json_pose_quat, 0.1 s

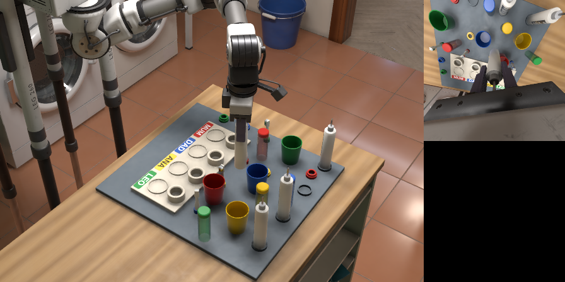R 762 -42 231, 0 1 -100, 49 -87 0, 29. Base. Camera 1347 -955 1151, -45 61 -66, 81 59 -1
{"arm": {"position": [0.762, -0.042, 0.231], "rotation": [0.002, -0.968, -0.251, -0.003], "gripper": 0.029}, "base": [0.000, 0.000, 0.000]}

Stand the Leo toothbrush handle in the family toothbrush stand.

{"arm": {"position": [0.717, -0.081, 0.217], "rotation": [0.001, -0.968, -0.251, 0.001], "gripper": 0.024}}
